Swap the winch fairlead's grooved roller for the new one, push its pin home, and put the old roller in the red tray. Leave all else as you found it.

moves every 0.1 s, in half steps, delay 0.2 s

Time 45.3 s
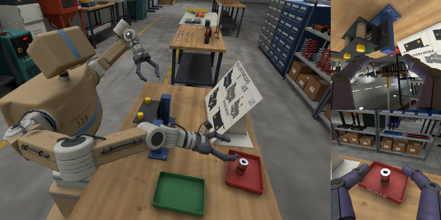C535 R563620365596528507508500400059t500462646i500538647e449591329 L488602468545567441580500561060t500539646i500462647e445579555

done
